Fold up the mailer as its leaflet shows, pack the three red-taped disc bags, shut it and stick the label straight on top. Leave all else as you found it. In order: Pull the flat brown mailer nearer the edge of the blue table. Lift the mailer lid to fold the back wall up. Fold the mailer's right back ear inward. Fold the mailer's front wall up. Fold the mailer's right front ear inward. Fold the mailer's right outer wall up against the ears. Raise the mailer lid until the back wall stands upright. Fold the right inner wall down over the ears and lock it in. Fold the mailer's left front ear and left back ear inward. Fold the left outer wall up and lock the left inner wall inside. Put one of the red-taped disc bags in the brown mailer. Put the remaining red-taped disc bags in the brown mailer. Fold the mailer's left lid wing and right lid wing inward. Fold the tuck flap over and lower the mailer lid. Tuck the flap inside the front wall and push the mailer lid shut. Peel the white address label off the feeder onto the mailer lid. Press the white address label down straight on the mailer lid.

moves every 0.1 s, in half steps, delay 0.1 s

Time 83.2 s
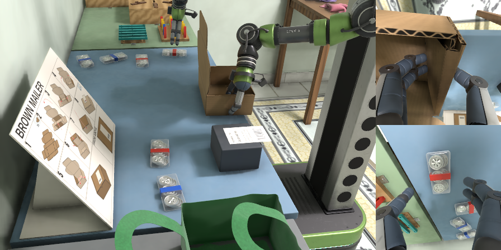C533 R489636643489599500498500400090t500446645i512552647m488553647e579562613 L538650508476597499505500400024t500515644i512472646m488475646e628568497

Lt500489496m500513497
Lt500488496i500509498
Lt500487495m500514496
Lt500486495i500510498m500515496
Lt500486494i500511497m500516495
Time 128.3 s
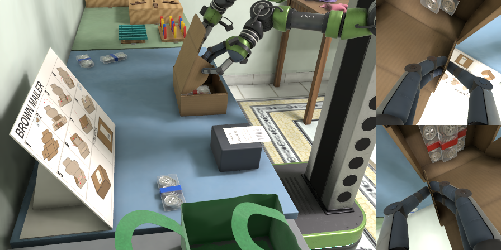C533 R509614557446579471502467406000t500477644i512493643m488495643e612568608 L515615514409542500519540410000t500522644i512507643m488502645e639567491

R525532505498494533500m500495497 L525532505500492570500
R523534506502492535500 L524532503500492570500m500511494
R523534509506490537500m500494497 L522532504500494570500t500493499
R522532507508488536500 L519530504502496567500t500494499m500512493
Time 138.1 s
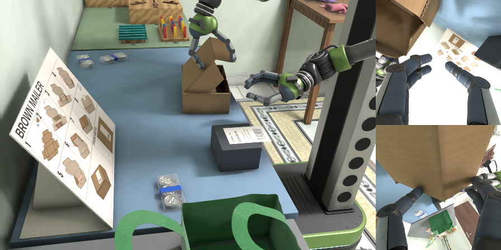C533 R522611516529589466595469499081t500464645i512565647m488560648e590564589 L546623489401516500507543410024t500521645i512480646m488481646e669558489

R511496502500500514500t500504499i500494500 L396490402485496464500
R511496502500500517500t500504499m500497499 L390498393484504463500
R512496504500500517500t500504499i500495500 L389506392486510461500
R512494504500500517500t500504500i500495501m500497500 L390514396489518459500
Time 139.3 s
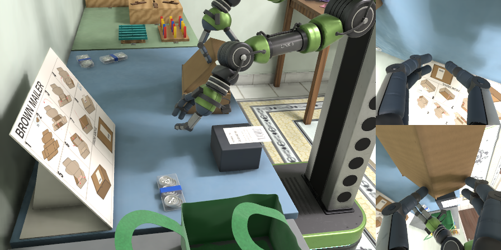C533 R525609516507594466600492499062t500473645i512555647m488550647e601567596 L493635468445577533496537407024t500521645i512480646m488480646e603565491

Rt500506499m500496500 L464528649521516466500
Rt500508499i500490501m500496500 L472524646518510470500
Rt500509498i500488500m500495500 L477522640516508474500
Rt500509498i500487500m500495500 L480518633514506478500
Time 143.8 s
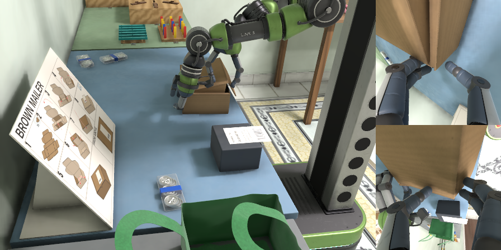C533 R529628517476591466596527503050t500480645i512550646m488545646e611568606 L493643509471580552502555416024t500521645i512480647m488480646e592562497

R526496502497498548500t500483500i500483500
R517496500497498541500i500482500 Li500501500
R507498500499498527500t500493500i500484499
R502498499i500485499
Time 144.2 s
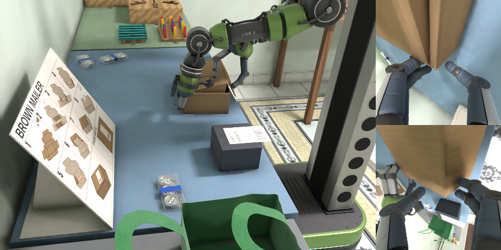C533 R532627517455582464587549503056t500465645i512540647m488536646e614568611 L493642509471580552502555416024t500521645i512480647m488480646e592562497

R499500498499500506500i500486499
R499500498i500488499
hold
hold
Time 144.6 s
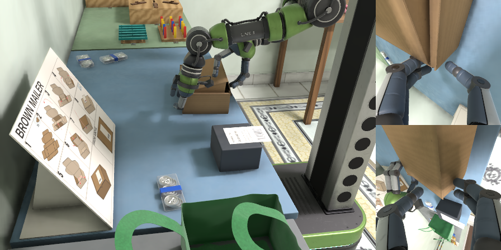C533 R532627517453581464586551503054t500464645i512534647m488536646e614568611 L493642509471580552502555416024t500521645i512480647m488480646e592562497

R503502501500500500500 L503500501500500500500
Ri500492499
Ri500493499
Ri500495499
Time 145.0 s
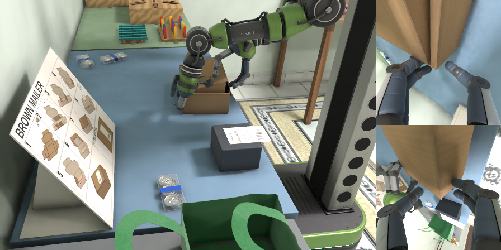C533 R533627517453581464586551503053t500464645i512531647m488536646e614568611 L493642509471581552503555416024t500521645i512480647m488480646e591562497

Ri500496499
R497498499499500506500i500497499
R489492498499498513500i500498499
R483486497498498518500i500498499
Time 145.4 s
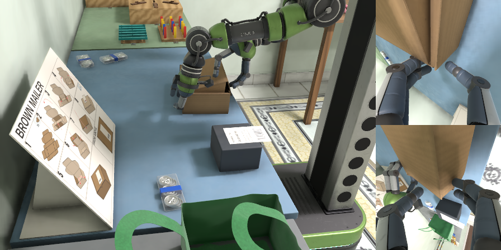C533 R533627517452580464585552503053t500464645i512533646m488536646e614568611 L493642509471581552503555416024t500521645i512480647m488480646e591562497

R481482496499498513500
R478478496500500500500
R476474497499500488500
R473472496500500483500 Li500499500
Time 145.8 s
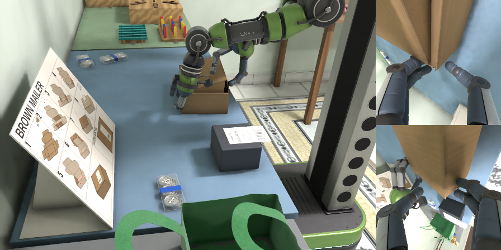C533 R529623517451579464584554503057t500464645i512540646m488536646e614568611 L492642509471581552503555416023t500521645i512481647m488480646e591562497

R473472496501500480500i500488499
R472474498501500480500i500487499
R469480497501500480500i500485499
R469488497501500480500i500484499
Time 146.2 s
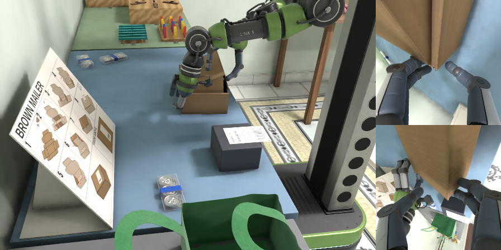C533 R526619517462585464591542503058t500464645i512541646m488536646e612568608 L492642509471581552503555416023t500521645i512481647m488480646e591562497

R466496497500498478500i500483499
R467504498500498476500 Li500498500
R470510499500500478500i500486499
R476512497500500483500
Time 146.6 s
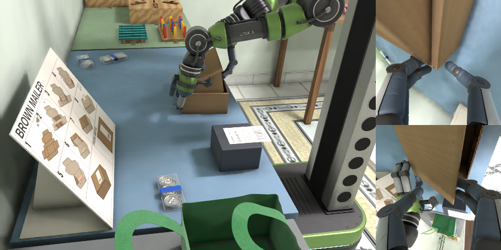C533 R521620516474590464596529504054t500464645i512533646m488536646e608568603 L492642509471581552503555416023t500521645i512480646m488480646e591562497

R484510499500500490500
Ri500492499
Ri500493500m500496501
Ri500494500m500494500
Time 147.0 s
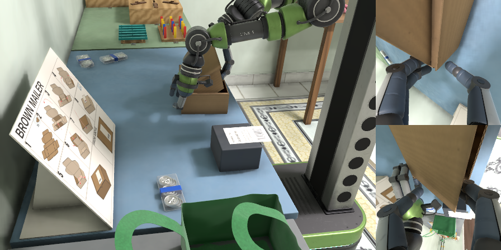C533 R520621516479591465597524504055t500464645i512531646m488540647e607568601 L492642509471581552503555416023t500521645i512480646m488480646e591562497

Ri500495500m500493500
Ri500496500m500492500
R500504500501500497500m500491500
R502510503501500487500i500497499m500490500
R504514502500500486500i500497499
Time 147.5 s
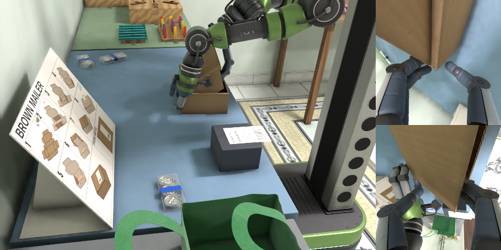C533 R520621516481592465597522504055t500464645i512532647m488539647e606568601 L492642509471581552503555416024t500521645i512480646m488480646e591562497

R504518502501502487500i500498499m500491499
R508518502501502497500m500492499 Li500498501
R511518502502502506500i500498500m500492499
R514520503500500510500
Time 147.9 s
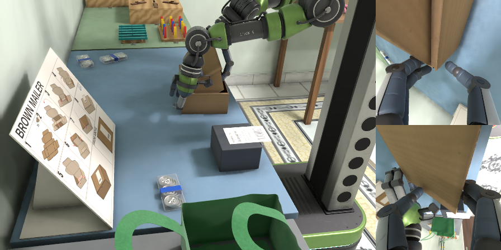C533 R521623517487593465599516504054t500464645i512534646m488535647e606568601 L492642509471581552503555416024t500521645i512480647m488480646e591562497

R516520501500500510500i500498500
R516520501 L506502501i500499500
R514520500m500496499
R512518499i500500499m500497499
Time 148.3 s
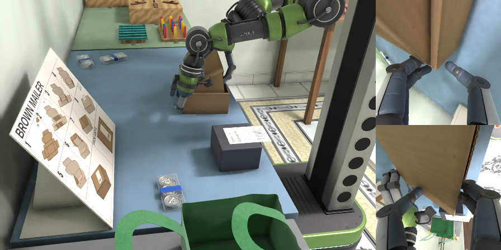C533 R523626517482592465598520504054t500462645i512534647m488532647e608568602 L492642509471581552503555416024t500521645i512479647m488480646e591562497

Rm500498499
R506508501500500500500t500503501
Rm500498499 Li500500499
Rt500505500i500499500
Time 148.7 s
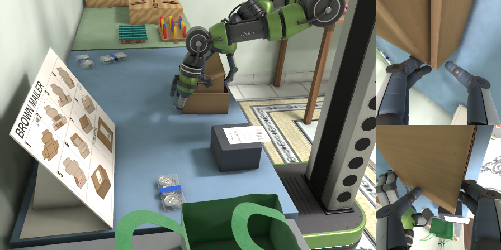C533 R524627517481592465598522504057t500461646i512535646m488534646e608568603 L492642509471581552503555416024t500521645i512479647m488480646e591562497

Rm500498500
Rt500505500
R504508499501500494500t500506500
R506512501500498490500i500498501
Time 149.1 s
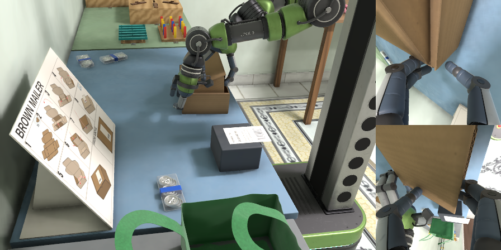C533 R524627517481592465598522504057t500461646i512536646m488535647e608568603 L492642509471581552503555416024t500521645i512480646m488480646e591562497

R506516501501498487500
R506516501500500486500t500506500
R506514501501500487500
Rt500507499i500496499 Li500500501
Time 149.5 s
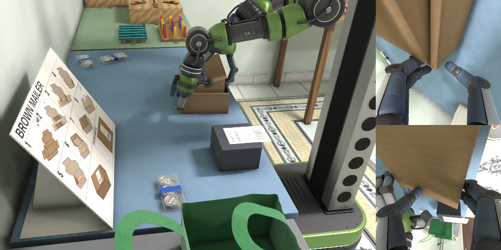C533 R525629517486592465599517504058t500462646i512537647m488537647e607568602 L492642509471581552503555416024t500521645i512480646m488480646e591562497

Rm500494499
R503510501
Rt500508500
Rt500509500i500495499m500493499
R506510501500500493500t500501501i500503499m500501499 Lt500507500i500493500m500493500
R508508502501500487500t500500501i500504499m500502499 Lt500508500i500490500m500492500
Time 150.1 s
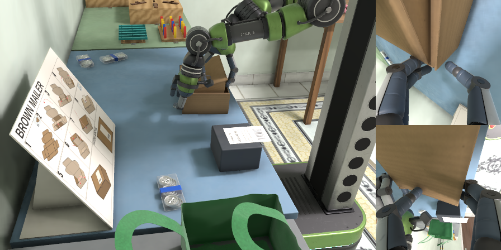C533 R525629517487593465599515504058t500461645i512537647m488537647e607568602 L492642509471581552503555416024t500521645i512480647m488480646e591562497

R510508500502500482500t500499500i500505499m500503499 Li500489499
R508508502502500479500t500499500i500503499m500501499 Li500491499m500496500
R508508502501500477500t500499500
R506508501500500476500
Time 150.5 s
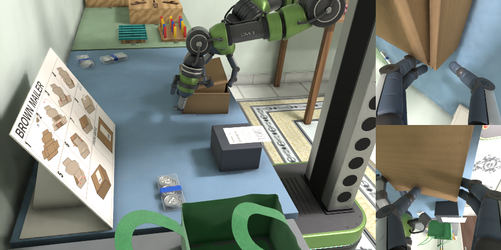C533 R526629517495594465600507505067t500458646i512543646m488542646e605568600 L493642509471581552502555416040t500529645i512470646m488473646e592562497

R506508501501500477500i500500501m500501500 L497492495
R504510499501500477500t500501500 L488474482i500500501
R504510499501500480500t500501500m500501501 L486454469503500501500i500501501
R503512501500500483500m500501501 L499434464508498502500i500503500
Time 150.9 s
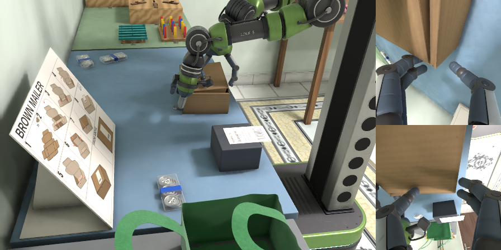C533 R527630517506594466600495504070t500455646i512544647m488542646e602567598 L491640508471580552502555416042t500529645i512468646m488472646e591561497

R503512501501500487500 L522420461516496501500i500504500
R506512501 L541402457523494501500
R506514501t500502500 L555388453527494501500
R506516501 L565382446532492500500
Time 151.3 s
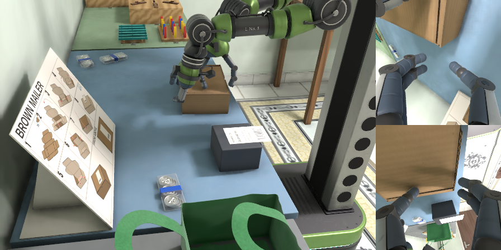C533 R527631517511593466599489504071t500455646i512543647m488543647e601567597 L494626501469575558504562422040t500529645i512471647m488472646e598564494

R506518501 L574382442533488502500
Rt500502500 L582388436534484503500
R506510501 L593398434534480503500
R506496501 L604414429533474506500
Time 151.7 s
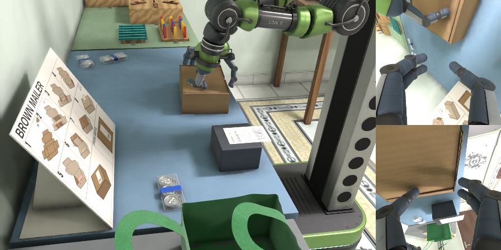C533 R527632517510593465599491504070t500456645i512543647m488543647e601567597 L505608493465565567508574433040t500529645i512472647m488472646e606566492

R506482501 L617436427532466507500
R506468501 L629464426531458510500
R503462501t500500501 L635494429528450512500
Rt500499500 L637528435525444515500
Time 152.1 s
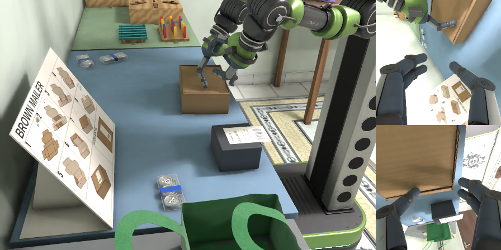C533 R527629517512593466599489504069t500457645i512543647m488543647e601567597 L525596478447549569516586452040t500529645i512472647m488472646e626568498

R501488502 L632554441519440516500
L625578448517438518500
L615594452514436517500
L609608457514434520500
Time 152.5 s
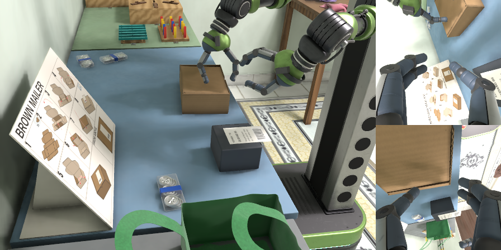C533 R527626517512593466599488504070t500456645i512543647m488543647e601567597 L546604468422535552521593469040t500529645i512472647m488472646e638566517

L601618460513432523500
L595624461515428526500
L579626463516424528500
L552620462520424530500
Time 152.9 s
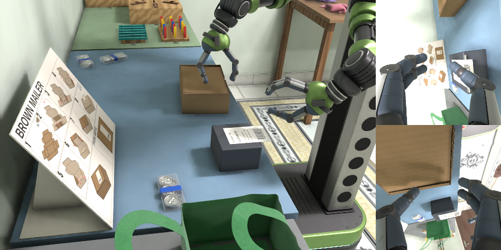C533 R527626517512593466599488504070t500456645i512543647m488543647e601567597 L560619461405522524518597483040t500529645i512472647m488472646e636563528

L528600466520434525500
L513566477514456517500
hold
hold
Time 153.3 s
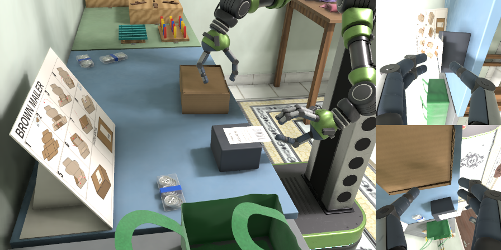C533 R527626517512593466599488504070t500456645i512543647m488543647e601567597 L566636454401505487505600499040t500529645i512472647m488472646e630563529

hold
hold
hold
hold
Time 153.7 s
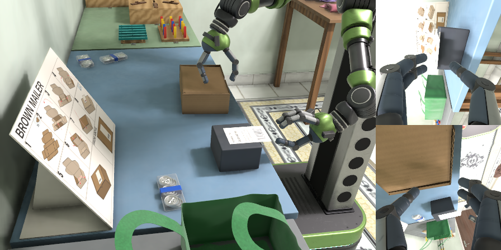C533 R527626517512593466599488504070t500456645i512543647m488543647e601567597 L566637454401505485505600500040t500529645i512472647m488472646e630563529

L503504501
L504504502
hold
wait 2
R488482521498524487500t500507500i500493500m500493500 L482502498t500495500i500505500m500505500
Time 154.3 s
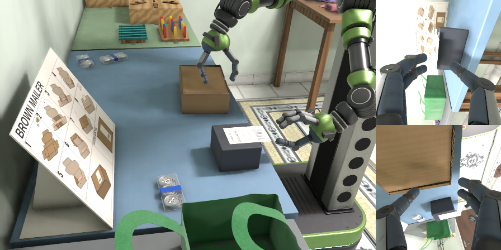C533 R527626517512593466599488504070t500456645i512543647m488543647e601567597 L566637454401505485505600500040t500529645i512472647m488472646e630563529

R471466539496548473500t500512500i500488500m500488500 L463502496
R460458552494564463500t500512500i500488500m500488500 L451500495i500505500
R460462552492568457500t500501500i500499500m500499500 L452500494500498500500t500495500i500505500m500505500
R463472552493570454500t500509498i500493498m500493498 L459500494t500495500i500505500m500505500
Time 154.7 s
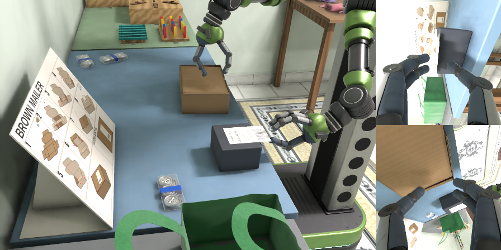C533 R523621523516590460594474480049t500467645i512533647m488533647e599567597 L560637453401505486505600500030t500524645i512477647m488477646e633564527

R466478553493570454500t500503500i500496500m500496500 L471502496i500505500
R467484554493570454500t500510498i500492499m500492499 L482502498t500495500i500505500m500505500
R466486557493568454500t500520494i500484496m500483496 Lt500495500i500505500m500505500
R464484561491570455500t500503500i500497500m500497500 Li500505500
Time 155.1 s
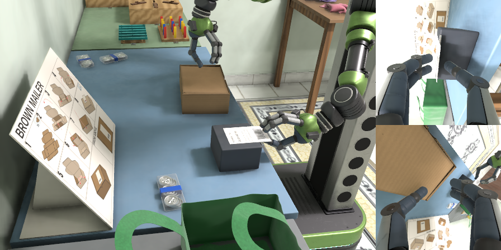C533 R516617533521582446564447445031t500477643i512525645m488525645e592565596 L555637453401505485505600500018t500518645i512483647m488483646e637564524

R461482563492570457500t500494502i500503501m500503501 Lt500495500i500505500m500505500
R460484566492572460500 Lt500495500i500505500m500505500
R459486564492570464500 Lt500495500i500505500m500505500
R471492546493550476500 Lt500495500i500505500m500505500
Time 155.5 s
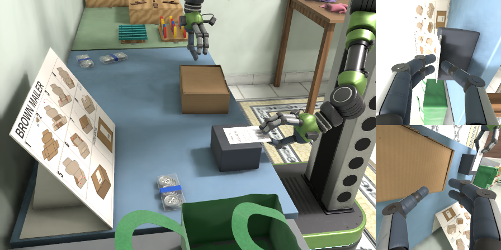C533 R510614542516575435528434431037t500472645i512527646m488527646e588565597 L555637453401505485505600500008t500513645i512488647m488488647e637564524

R485496525 Lt500495500i500505500m500505500
Lt500495500i500505500m500505500
R501500502 Lt500496500i500505500m500505500
Lt500490495i500509496m500508496
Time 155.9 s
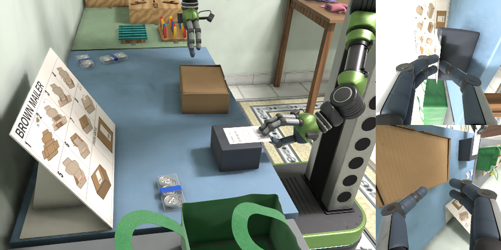C533 R507613546511572431511430429039t500471645i512528646m488527646e586564599 L555637453401505485505600500000t500508646i512493647m488493647e637564524

Lt500479487i500517490m500516491
Lt500471479i500524485m500523486
Lt500473481i500523486m500522487
L506502501t500473482i500524486m500523487
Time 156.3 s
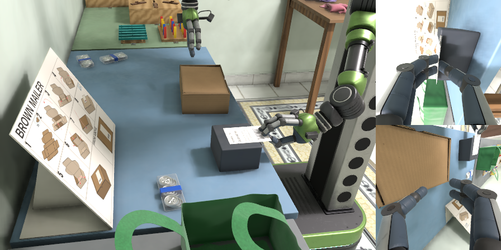C533 R507613546511572431511431429039t500471645i512528646m488527646e586564599 L555637453401505485505600500000t500505644i512494646m488494646e637564524

hold
hold
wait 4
L508496502
L511488502
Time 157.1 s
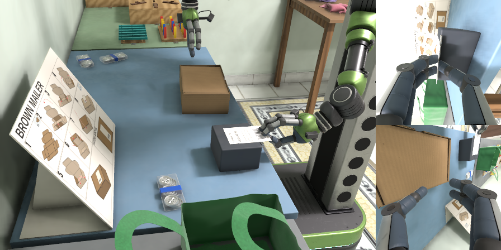C533 R507613546511572431511431429039t500471645i512528646m488527646e586564599 L555637453401505485505600500000t500505644i512494646m488494646e637564524

L516476501501500497500
L521464502501500494500
L523450501502500492500
L521444502502504492500
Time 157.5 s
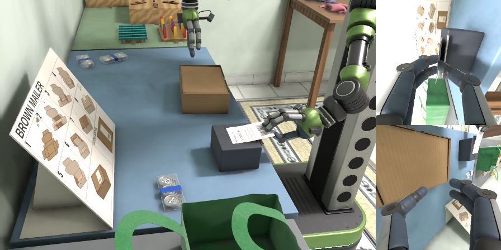C533 R507613546511572431511431429039t500471645i512528646m488527646e586564599 L557631453401508485508600501000t500505644i512494646m488494646e638563529

L518434502502512492500
L513430501502524489500
L486432505505534489500
L455440512509542489500
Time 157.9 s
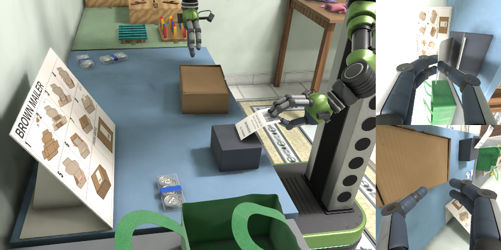C533 R507613546511572431511430429039t500471645i512528646m488527646e586564599 L559620454401514496514599501000t500505644i512494646m488494646e637562532

L422444527513542487500
L399444543514540481500
L387446565511532473500t500474483
L386450585507522471500
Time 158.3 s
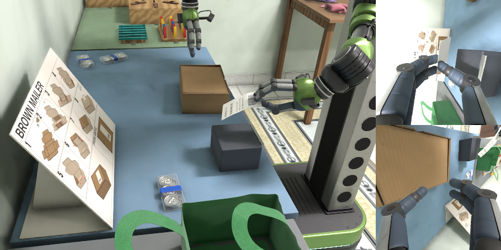C533 R507613546511572431511431429039t500471645i512528646m488527646e586564599 L543611460405524519525597504000t500505644i512494646m488494646e640565520

L397460607501512470500
L410470623497502475500
L431482637492496481500
L451494648489492491500
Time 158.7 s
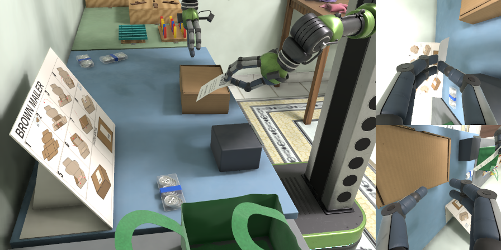C533 R507613546511572431511431429039t500471645i512528646m488527646e586564599 L529606477410538523539592502000t500505644i512494646m488494646e644566512

L476508655488490501500
L492518658488490511500
L508528657488490521500
L520534656488492528500
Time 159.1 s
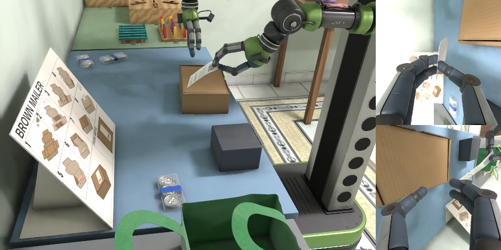C533 R507613546511572431511431429039t500471645i512528646m488527646e586564599 L524607505409538513538592497000t500505644i512494646m488494646e655564498

L529540652488494532500
L533544647491494536500
L526548637495492535500
L517546627502490530500
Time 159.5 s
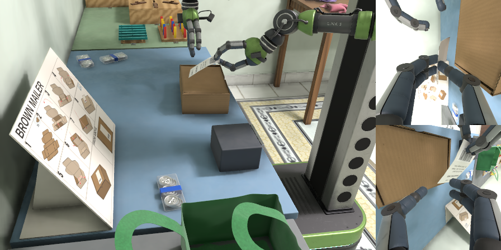C533 R507613546511572431511431429039t500471645i512528646m488527646e586564599 L528614529402521506521597492000t500505644i512494646m488494646e651564483

L494538604508484519500
L477528576513478508500
L475518544512482499500
hold
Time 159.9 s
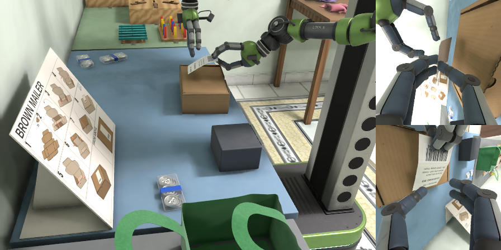C533 R507613546511572431511431429039t500471645i512528646m488527646e586564599 L526619542401513498513599498000t500505644i512494646m488494646e639567485

Lt500475484i500525486m500524487
hold
hold
hold
